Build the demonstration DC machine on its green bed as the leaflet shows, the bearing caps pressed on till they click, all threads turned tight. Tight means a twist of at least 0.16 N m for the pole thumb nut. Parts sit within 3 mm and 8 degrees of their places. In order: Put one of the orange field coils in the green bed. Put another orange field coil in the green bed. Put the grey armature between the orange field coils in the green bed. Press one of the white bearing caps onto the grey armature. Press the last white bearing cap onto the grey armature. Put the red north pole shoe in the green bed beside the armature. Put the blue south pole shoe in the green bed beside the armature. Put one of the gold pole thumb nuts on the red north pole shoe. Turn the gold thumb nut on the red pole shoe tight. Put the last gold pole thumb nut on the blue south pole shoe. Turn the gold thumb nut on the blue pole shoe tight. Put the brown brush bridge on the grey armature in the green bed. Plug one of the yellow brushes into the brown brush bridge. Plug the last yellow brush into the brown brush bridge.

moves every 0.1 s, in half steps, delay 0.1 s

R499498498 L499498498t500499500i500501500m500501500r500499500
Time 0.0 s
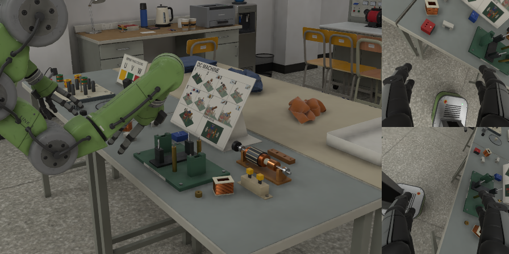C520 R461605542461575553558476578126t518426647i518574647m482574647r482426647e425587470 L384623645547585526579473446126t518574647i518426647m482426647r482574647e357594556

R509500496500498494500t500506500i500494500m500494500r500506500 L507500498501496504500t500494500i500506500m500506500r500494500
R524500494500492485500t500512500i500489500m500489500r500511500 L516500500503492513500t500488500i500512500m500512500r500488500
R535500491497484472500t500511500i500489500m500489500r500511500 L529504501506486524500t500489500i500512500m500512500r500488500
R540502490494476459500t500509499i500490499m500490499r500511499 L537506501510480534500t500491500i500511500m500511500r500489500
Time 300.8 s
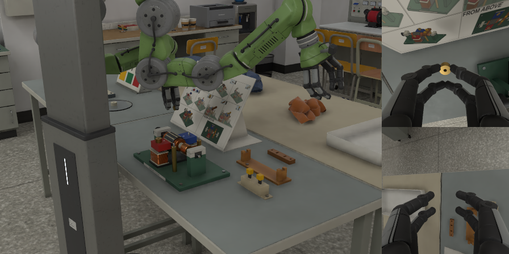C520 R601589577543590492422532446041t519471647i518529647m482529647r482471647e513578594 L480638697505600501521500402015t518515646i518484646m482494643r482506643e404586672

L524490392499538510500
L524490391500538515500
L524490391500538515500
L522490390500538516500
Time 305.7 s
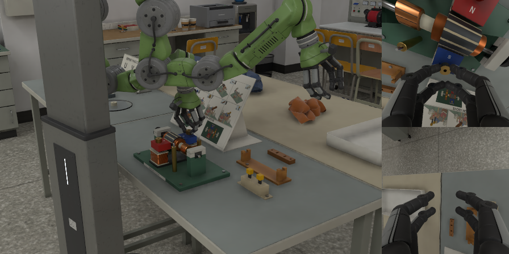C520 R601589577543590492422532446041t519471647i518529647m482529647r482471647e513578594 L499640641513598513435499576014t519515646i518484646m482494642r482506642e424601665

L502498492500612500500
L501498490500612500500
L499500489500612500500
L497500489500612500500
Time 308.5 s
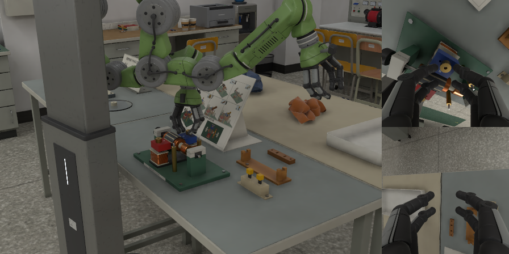C520 R600589577543590492422532446041t519471647i518529647m482529647r482471647e513578594 L495639634497599485597500475028t519522647i518478647m482479647r482521646e426596667

L513500499500386500500
L512500503500388500500
L511498507498388500500
L510498509498386500500
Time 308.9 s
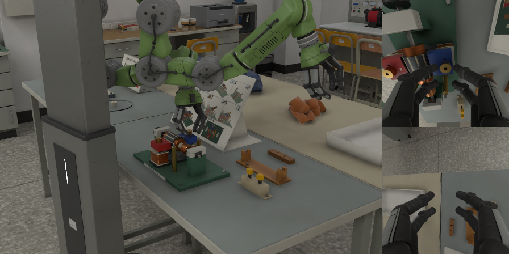C520 R601589577543590492422532446041t519471647i518529647m482529647r482471647e513578594 L499639635509599487582500558028t519522647i518478647m482479647r482522646e422594668

L507500512500386500500
L505500514500386500500e497496497
L501498513500386500500
L498498514500386500500
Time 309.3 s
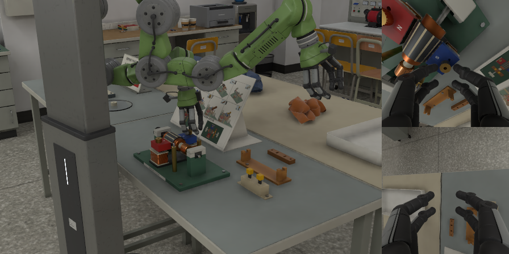C520 R600589577543590492422532446041t519471647i518529647m482529647r482471647e513578594 L501640638516599498509500600028t519522647i518478647m482479647r482522646e420593668

L496498515500386500500
L492498514500388500500e510488492
L488500513500388500500e515492491
L487500511498386500500e517494490
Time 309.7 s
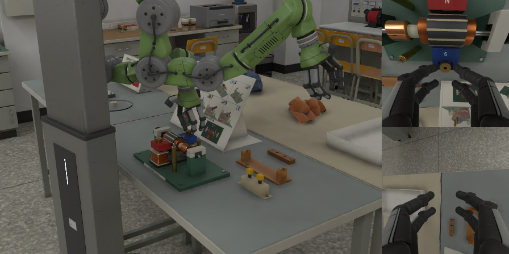C520 R601589577543590492422532446041t519471647i518529647m482529647r482471647e513578594 L499640642512599511431500572028t519522647i518478647m482479647r482522646e422590666

Re500502500 L483498508498384500500e519490490
L483500504500384502500
L483498502500386500500e521486491
L484498500500386500500t499499500m500501500e518496494
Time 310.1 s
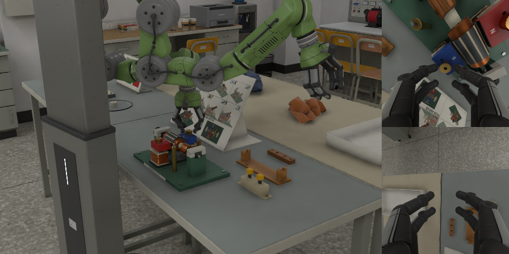C520 R601589577543590492422532446041t519471647i518529647m482529647r482471647e513579594 L496640643499599515400500493028t519522647i518478647m482479647r482522646e426587665

Re500502500 L483500496500386500500t499494500i500506500m500505500r500494500e516492496
L486500492500386500500t500490500i500510500r500490500
L486502490498386500500t500495500i500505500m500505500r500495500
L488500489498386500500t500500499i500501500m500505500r500495500
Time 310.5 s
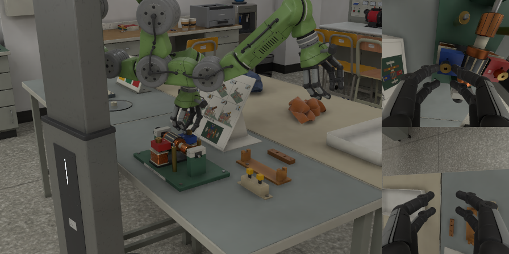C520 R601589577543590492422532446041t519471647i518529647m482529647r482471647e513579594 L493640641488599509440500420018t518517647i518483647m482483647r482515647e429582665

L492500492500416500500t500501499i500499499m500505500r500497500
L495500497500464500500t500494498i500508497m500505498r500494498
L500500502500522500500t500487497i500516495m500511495r500488495e502510499
Re496494499 L502500509500578500500t500485495i500520493m500514493r500485493
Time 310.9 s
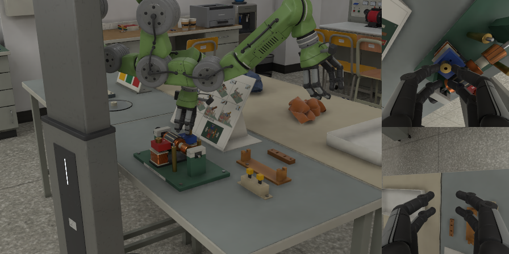C520 R601589577543590492422532446041t519471647i518529647m482529647r482471647e513579594 L492640640486599505466500406017t518516647i518484646m482490645r482509645e429580665

L507498512500610498500t500488496i500517494m500509496r500491496
L509498513500618498500t500487495i500519492m500507497r500493496
L510500509502618499500t500486494i500520491m500509496r500491495
L513500505502618499500t500485493i500521490m500510495r500490495
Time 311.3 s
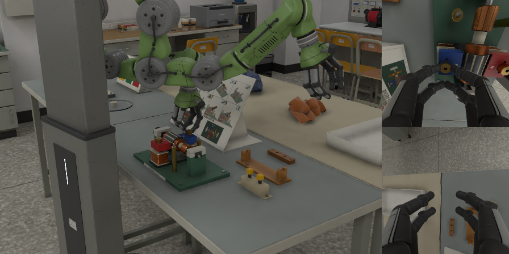C520 R601589577543590492422532446041t519471647i518529647m482529647r482471647e512578594 L495640643495599514407500464015t518515647i518484647m482493643r482505643e427587665

L514498502500618500500i500521491
L513498497500620500500
L512498495500620498500
L511498490500618498500
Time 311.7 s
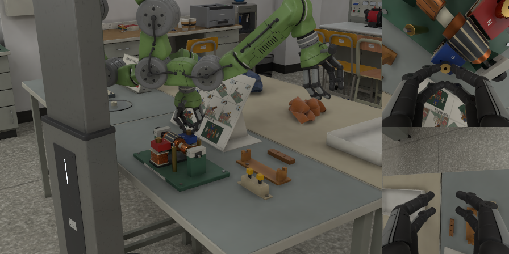C520 R601589577543590492422532446041t519471647i518529647m482529647r482471647e512578594 L498640642508599513414501551015t519515646i518484647m482493643r482505643e424594666

L509500488502618500500
L505498487502618500500
L502498484500620500500
L498500483500620498500
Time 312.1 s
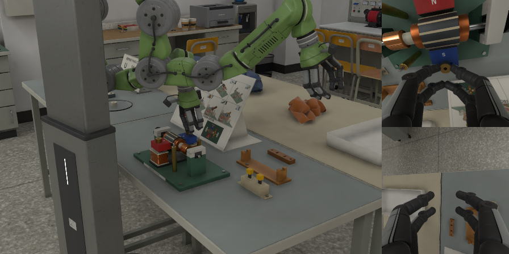C520 R601589577543590492422532446041t519471647i518529647m482529647r482471647e512578594 L501640639515599502486500599015t519515646i518484647m482493643r482505643e422599667

L494500484500618498500
L491498485500618500500
L489498487500618500500
L484500490500618500500
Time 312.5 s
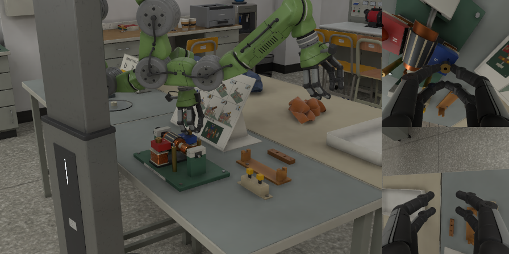C520 R601589577543590492422532446041t519471647i518529647m482529647r482471647e512578594 L500640636512599489568500573015t519515646i518484647m482493643r482505643e423602668

L483500494500620500500
L483500496500620498500
L482500499500618498500
L481498503502618499500
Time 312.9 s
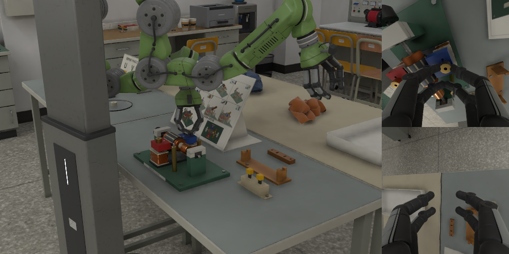C520 R601589577543590492422532446041t519471647i518529647m482529647r482471647e512578594 L496640634501599484600499502015t519515646i518484647m482493643r482505643e425602667

L482498506502618500500
L485500509500616500500t500486494i501520491m500509496r500491496
L487498511500618500500t500493497i500510496m500504498r500496498
L488498513500618498500t500501500i500501500m500500501r500499500
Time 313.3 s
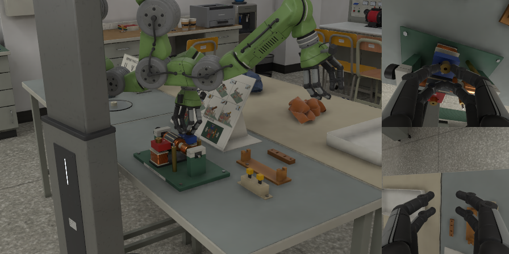C520 R601589577543590492422532446041t519471647i518529647m482529647r482471647e512578594 L493640636487599491555500417015t519516646i518484647m482493643r482505643e430600665

L491500510500586500500t500501500i500499500m500499500r500501500
L495500505500538500500t500502500i500499500m500498500r500502500
L498500501t500502500i500498500r500502500
Lt500503500i500497500m500497500r500503500
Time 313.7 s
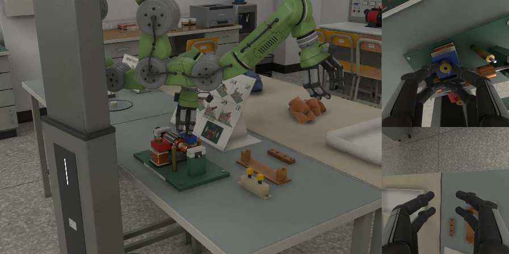C520 R601589577543590492422532446041t519471647i518529647m482529647r482471647e512578594 L492640638485599497519499402020t519518647i518482647m482491643r482507643e431597665

Lt500505500i500495500m500491502r500510502
Lt500503500m500490502r500512502
L499496496500464500500m500491502r500511502
L502494490502416500500i500499500m500494502r500507502
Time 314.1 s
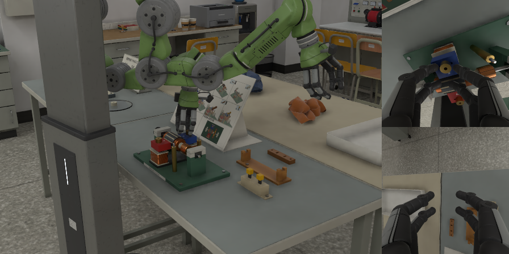C520 R601589577543590492422532446041t519471647i518529647m482529647r482471647e512578594 L492640637485599495529500404028t519522647i518478647m482482645r482518645e430597665

L505496489502390500500m500496501
L507498489500386500500r500502501
L509500490499386498500
L512498493500384498500
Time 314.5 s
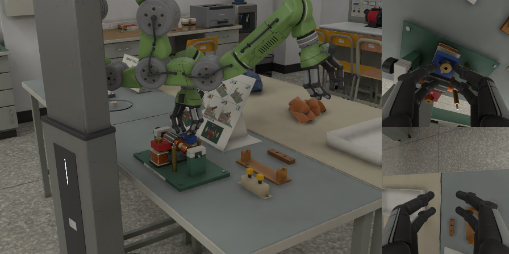C520 R601589577543590492422532446041t519471647i518529647m482529647r482471647e512578594 L495640635494599486591500459029t519522647i518478647m482479646r482521647e427596667

L513498497500384500500
L512498501500384500500
L511500505500384500500
L511500507500384498500
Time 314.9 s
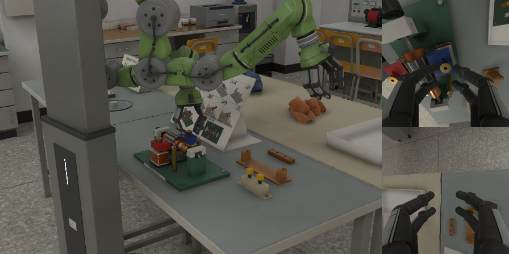C520 R601589577543590492422532446041t519471647i518529647m482529647r482471647e512578594 L498640635507599486589500545029t519522647i518478647m482478646r482521647e423595668

L508498508500384498500
L507498512499384498500
L505500514498384500500
L500500515500384500500
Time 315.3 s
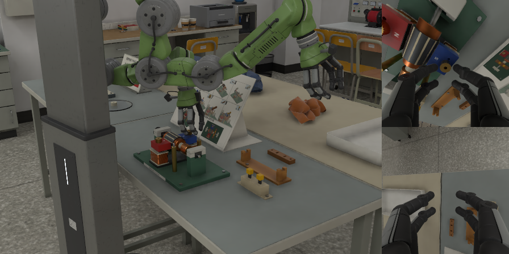C520 R600589577543590492422532446041t519471647i518529647m482529647r482471647e512578594 L501640638515599497522500598029t519522647i518478647m482478646r482521647e421592668

L498498516500384500500e506486493
L494498515500384500500e508488494
L490500514500384500500e513492491
Re500502500 L487500511500384498500e515490491
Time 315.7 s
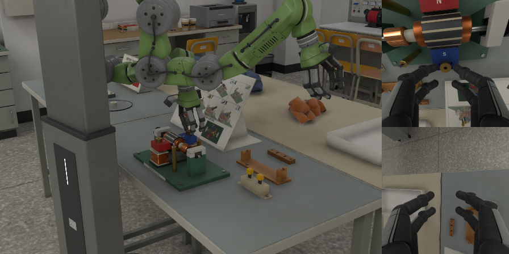C520 R601589577543590492422532446041t519471647i518529647m482529647r482471647e512578594 L500640641512599510439500579029t519522647i518478647m482478646r482521647e422590666

Re502504500 L485500511500382498500e517490490
Re502504499 L483498508498382500500e519490490
L483500504498382500500
L484498500500384500500t500499500i500502499r500499500e520488493
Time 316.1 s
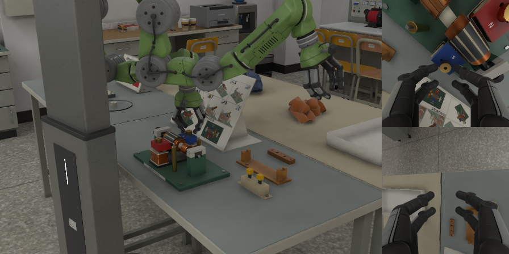C520 R601589577543590492422532446041t519471647i518529647m482529647r482471647e513578594 L497640643501599516400500503029t519522647i518478647m482478646r482521647e426587665

L483498496500384500500t500493500i500506499m500506500r500495500e518498494
L483500494500384500500t500490500m500510500
L486500492500382500500t500495500i500505500m500506500r500495500
L486502490500384500500t500500499i500501500m500505500r500495500
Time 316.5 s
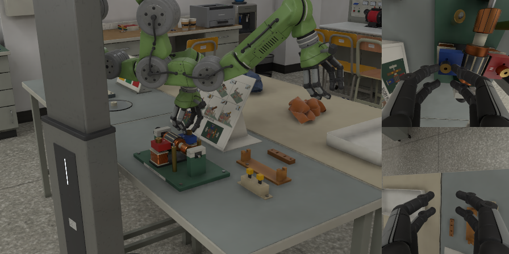C520 R601589577543590492422532446041t519471647i518529647m482529647r482471647e513579594 L493640641488599511434500425019t519517648i518482646m482485646r482517647e429583664

L492500492500420498500t500501499i500499500m500503500r500495500
Lt500494498i500505498m500505498r500495498
L501500504500528500500t500488496i500513495m500511495r500489495
L504500509500582500500t500483494i500520492m500517492r500484492
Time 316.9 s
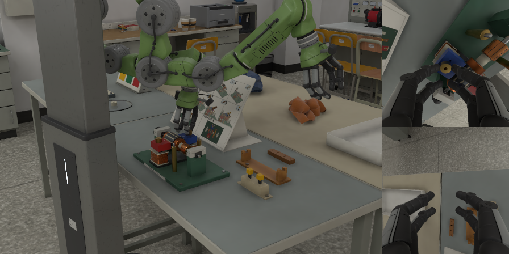C520 R601589577543590492422532446041t519471647i518529647m482529647r482471647e513579594 L492640641486599507456500410016t519516647i518484646m482491645r482510645e429580664

L508500510500610500500
L510500511500616500500
L513498507500618500500
L514498503500620500500
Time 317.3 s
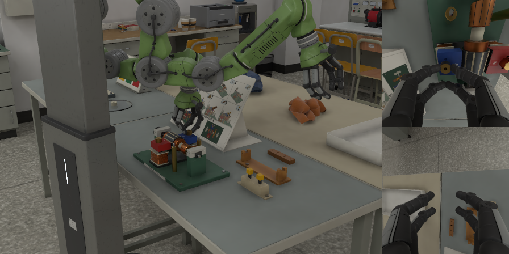C520 R600589577543590492422532446041t519471647i518529647m482529647r482471647e513579594 L495640643496599515403500475015t519515647i518484646m482495643r482507643e427586664

L515500500500618500500
L513500497500618500500
L512498493500620498500
L511500490500618498500
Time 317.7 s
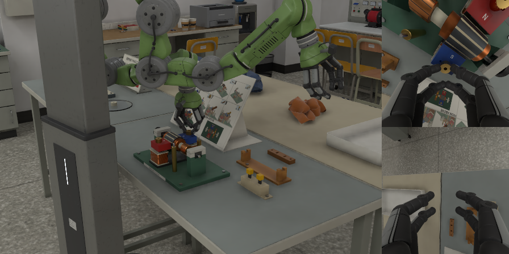C520 R600589577543590492422532446041t519471647i518529647m482529647r482471647e513579594 L499640642510599512420500560015t519515647i518484646m482495643r482507643e424594666

L507500487500618500500
L506500485500618500500
L502500484500618500500
L498498485500620500500
